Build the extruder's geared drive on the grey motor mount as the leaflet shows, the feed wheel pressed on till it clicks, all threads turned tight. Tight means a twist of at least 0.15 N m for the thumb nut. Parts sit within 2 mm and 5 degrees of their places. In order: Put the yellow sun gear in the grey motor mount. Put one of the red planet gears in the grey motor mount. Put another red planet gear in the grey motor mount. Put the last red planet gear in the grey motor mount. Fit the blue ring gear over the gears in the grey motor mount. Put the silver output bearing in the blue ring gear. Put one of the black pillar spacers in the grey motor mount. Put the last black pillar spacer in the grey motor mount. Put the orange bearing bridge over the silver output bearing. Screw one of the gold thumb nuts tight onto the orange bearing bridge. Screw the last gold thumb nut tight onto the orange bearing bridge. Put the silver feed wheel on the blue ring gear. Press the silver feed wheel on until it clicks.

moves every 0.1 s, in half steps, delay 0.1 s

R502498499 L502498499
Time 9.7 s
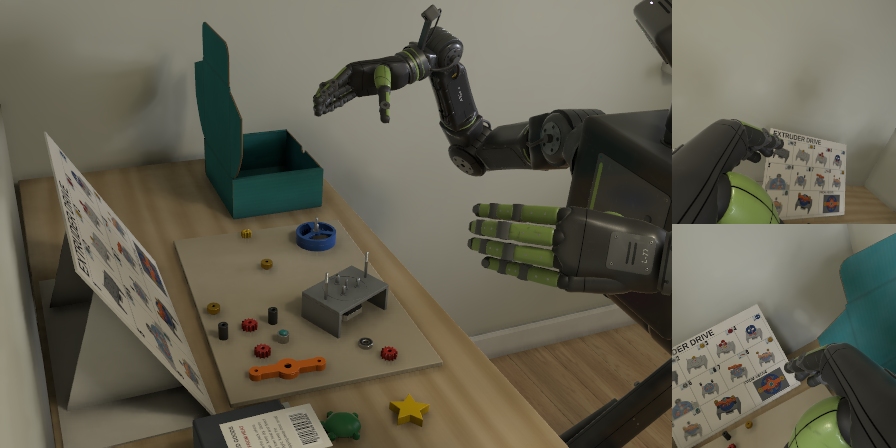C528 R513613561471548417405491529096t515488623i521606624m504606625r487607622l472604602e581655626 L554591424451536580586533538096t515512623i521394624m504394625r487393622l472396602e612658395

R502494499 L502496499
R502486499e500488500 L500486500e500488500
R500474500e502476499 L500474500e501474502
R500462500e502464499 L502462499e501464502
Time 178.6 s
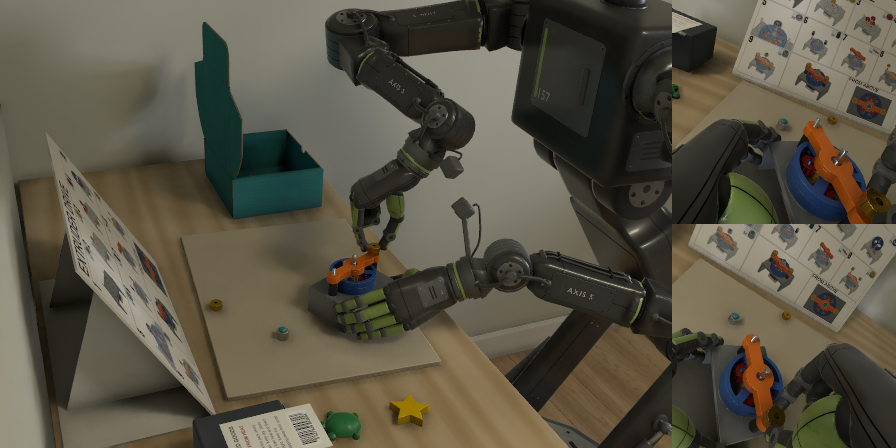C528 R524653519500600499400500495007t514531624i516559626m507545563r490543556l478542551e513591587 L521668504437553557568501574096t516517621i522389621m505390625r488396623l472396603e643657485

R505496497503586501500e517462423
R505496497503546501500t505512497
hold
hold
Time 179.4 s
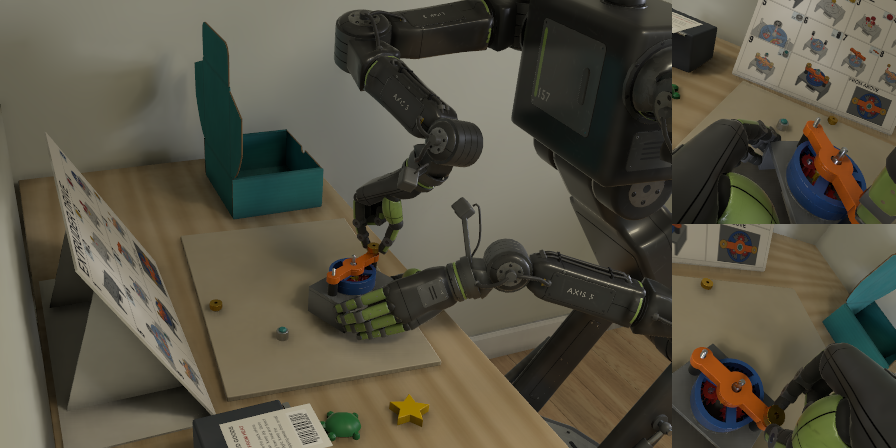C528 R524653519499600500415499552007t515531624i516561626m507545563r490543556l478542551e516587572 L521668504437553557568501574096t516517621i522389621m505390625r488396623l472396603e643657485

Rt500496500i500503500
Rt501493500i500507499m500500502r500499502l500500501 Lt498487502i498514504m499511501r501502500
Rt500495500i499507499m500498504l501498503
Rt500498500i499505499m499498507r500498506l501498505
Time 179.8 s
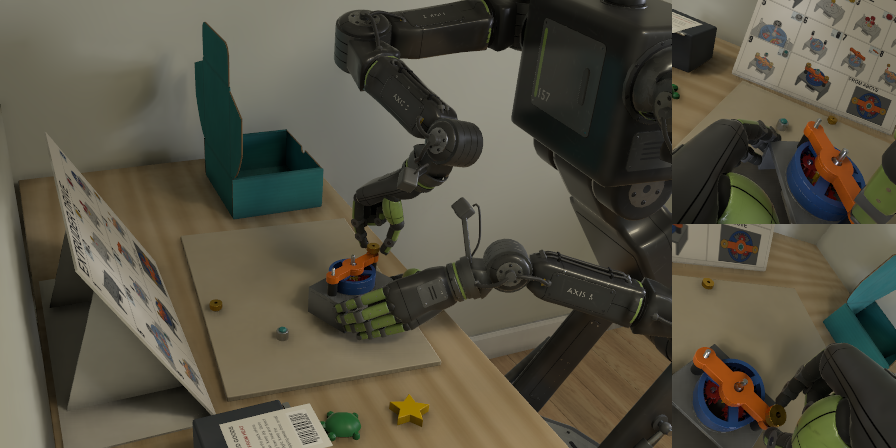C528 R524653519499600500415500552013t514527624i516565626m507545563r490542557l478542551e516587572 L521668504437553557568501573096t516517621i522389621m505390624r488396623l472396603e643657486

Ri499501500m499498508r500499504l501499503
R501498502500480500500i500498500m500500503l500500502
R500494500500438500500m500500502r500500502l500500502e487464532
R499490503500406500500m500500502
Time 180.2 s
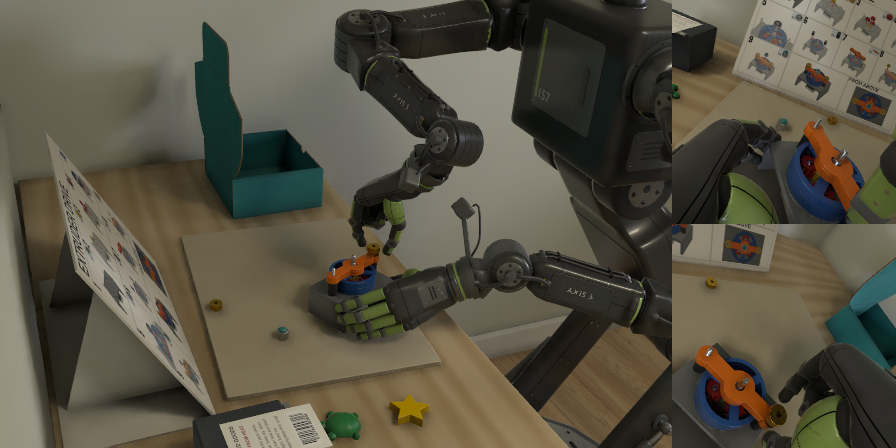C528 R524653518500600500409500541016t515525624i515569626m506543571r490541562l478540556e515583575 L521668504437553557568501574096t516515621i522389621m505390624r488396622l472396603e643657486

R499490503500396500500m500500502r500500502
R499494503500396500500m500500502r500500502l500500502e483456586
R499496503500394500500m500501502r500500502
R500496500500394500500r500500502e497464592
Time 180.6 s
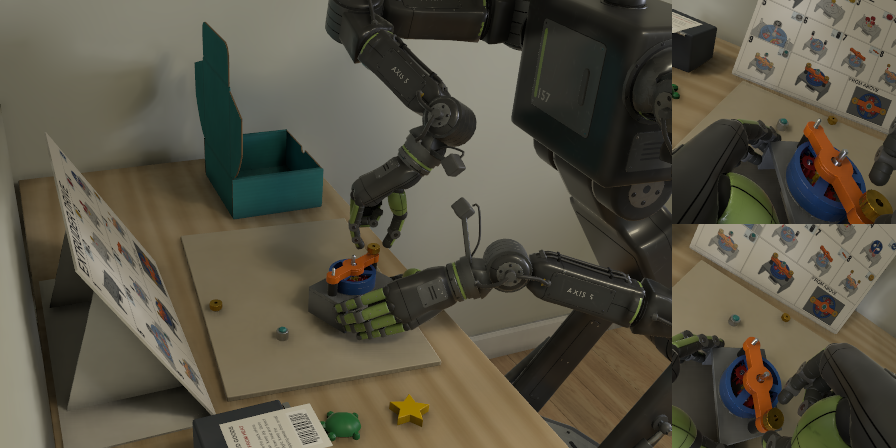C528 R524652519500600500403500475016t515525624i515569625m507543573r490541564l478540558e512576587 L521668504437553557568501574096t516515621i522389621m505390624r488396622l472396603e643657486

R500498500499394498500l501500501
R500498500499398498500e507458567
R500498500500404500500
R501498497500414500500e516422488
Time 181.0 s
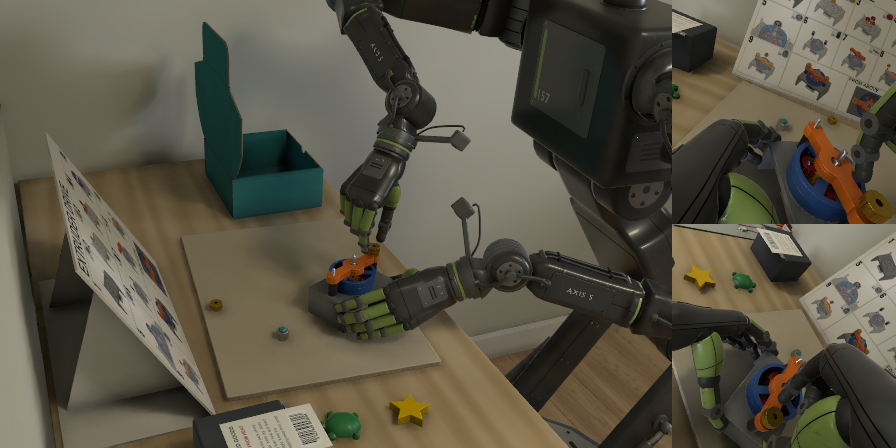C528 R524652519500600501450501413016t515525624i515569625m506544574r490541566l479540559e513568604 L521668504437553557568501574096t516515621i522389621m505390624r488396622l472396603e643657486

R500496496497442499500
R497494495497472499500
R501498497499484498500
R502498499500486500500
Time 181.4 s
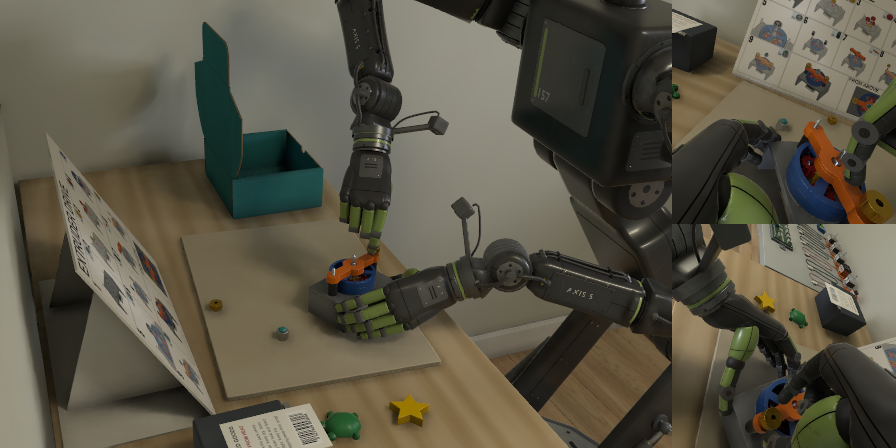C528 R524652519500600500494500400016t515525624i515569625m506544574r490541566l479540559e516555601 L521668504437553557568501574096t516515621i522389621m505390624r488396622l472396603e643657486

R498496497498488501500
R498496494497488502500e516466462
R502498496498486501500
R504498500502484499500 Lt497489502r502503501
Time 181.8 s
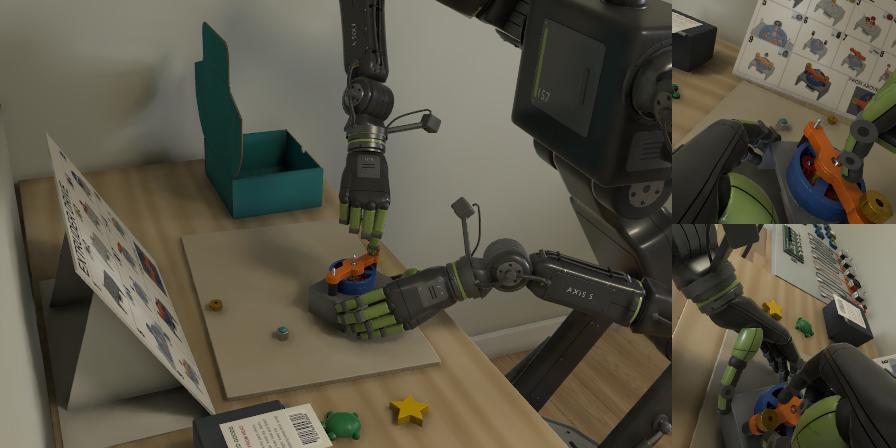C528 R524651518499600499505499400016t515525624i515569625m506544574r490541566l479540559e519546592 L521668504437553557568501574096t516515621i522389621m505390624r488396622l472396603e643657486

R503496501502484499500e506492487
R501498502500484500500
R499498503501484502500
R500500504503484501500
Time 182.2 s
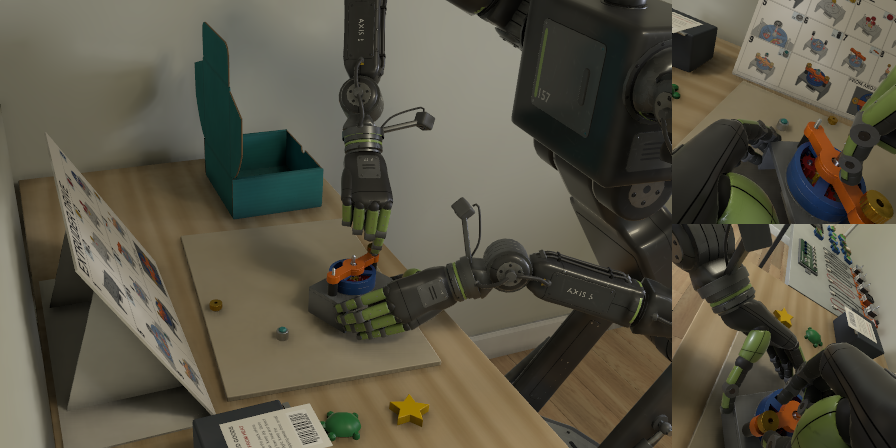C528 R524651518501600499515499401016t515525624i515569625m506544574r490541566l479540559e520545590 L521668504437553557568501574096t516515621i522389621m505390624r488396623l472396603e643657486

R503500501500484500500
R503498498500484500500e495508503
R503496498500458500500
R502498496500422500500e482544497
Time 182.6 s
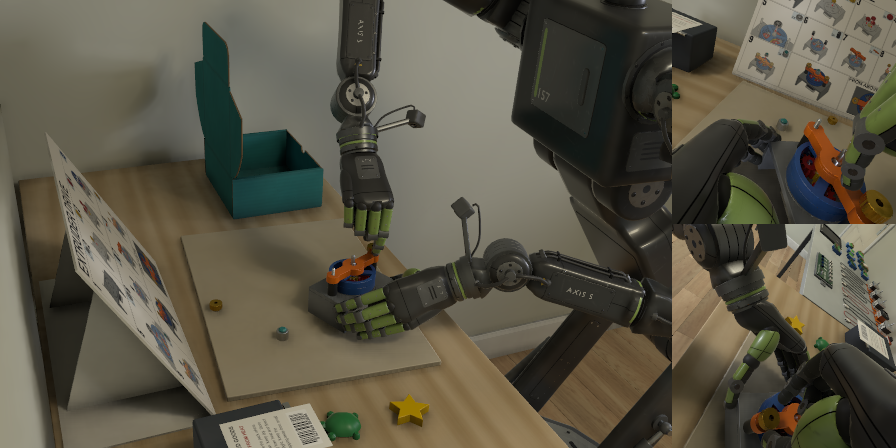C528 R524652519500600500527500404016t515525624i515569625m506544574r490541566l479540559e520546590 L521668504437553557568501574096t516516621i522389621m505390624r488396623l472396603e643657486

R502500496498400501500e473572495
R503504501501394502500e474588488
R504506502501394502500e478600473
R501510502501396502500e489596457
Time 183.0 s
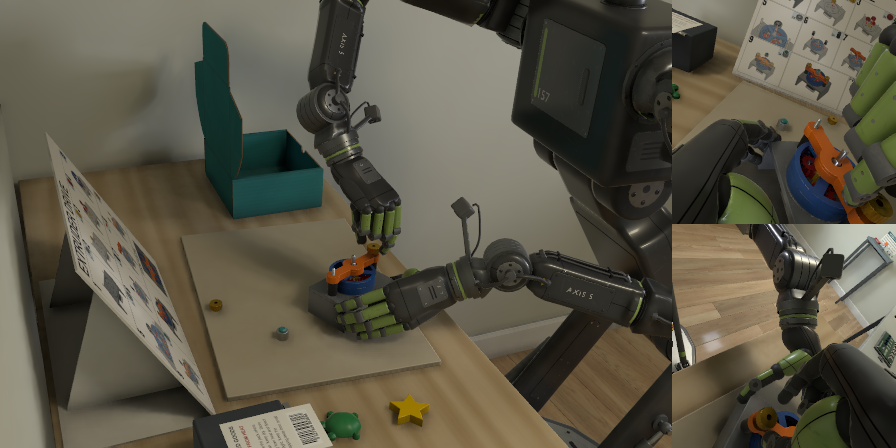C528 R524652518500600499582500443016t515525624i515568625m506544574r490541566l479540559e515560588 L521668504437553557568501574096t516516621i522389621m505390624r488396623l472396603e643657486

R501506502503426501500e499562458
hold
R504498502500494500500
R504498502 Lm499512502r501502500
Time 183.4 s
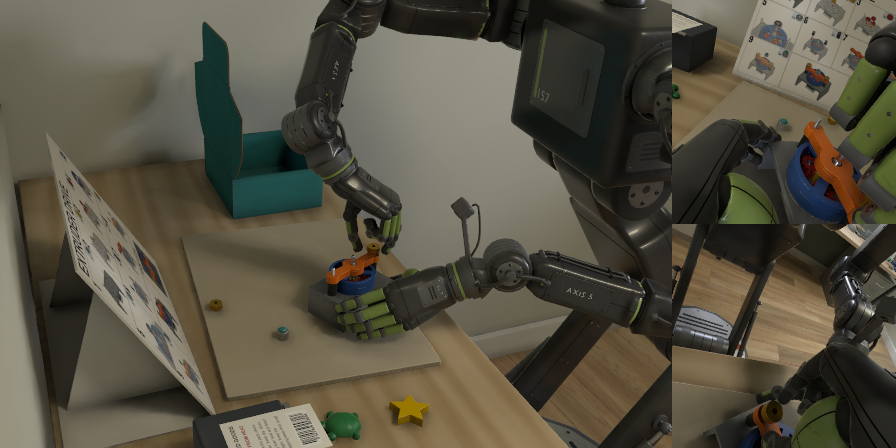C528 R523653518500600500600500492016t515525624i515568625m506544574r490541566l479540559e514573582 L521668504437553557568501574096t516516621i522389621m505390624r488396623l472396603e643657486

hold
hold
R504500502
R505500504
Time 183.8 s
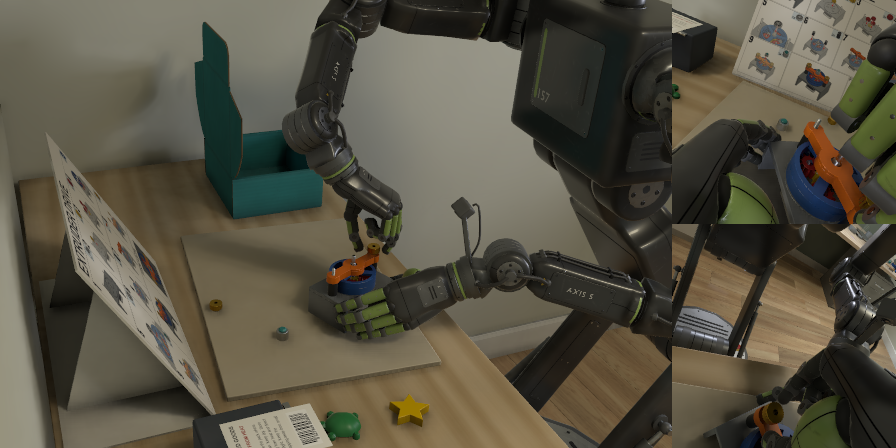C528 R524654518500600500600500492016t515525624i515568625m506544574r490541566l479540559e514573582 L521668504437553557568501574096t515516621i522389621m505390625r488396622l472396603e643657486

R505500504
hold
R501498502 Lt499488503r501503501
hold
Rt500501500i500497500
